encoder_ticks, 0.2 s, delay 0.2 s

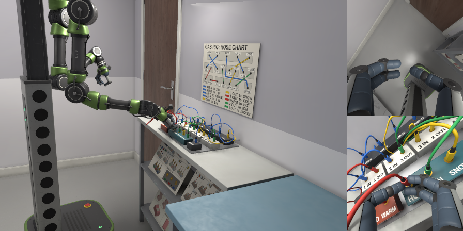R joints 27 -12 95 72 -48 50, 539 -346 906, 72 -22 -66, -52 -80 -31, 0, tips 0 -9 129, 12 12 132, -12 4 128. L joints 26 -14 140 27 -110 100, 359 341 1058, 11 33 -94, 48 -84 -24, 16, tips 0 17 130, 12 -16 131, -12 -16 130. Torso joints 743. Base. Camera -287 -1556 1334, 54 81 -24, 84 -55 3
2356,1907,3133,2871,1499,2618,0,0,-9,129,12,12,132,-12,4,128,2342,1888,3645,2357,802,3188,16,0,17,130,12,-16,131,-12,-16,130,743,0,0,2048

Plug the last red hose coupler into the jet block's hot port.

2350,1916,3142,2802,1481,2706,0,0,-5,126,12,6,129,-12,4,128,2342,1888,3645,2357,802,3188,16,0,18,130,12,-16,131,-12,-15,131,743,0,0,2048
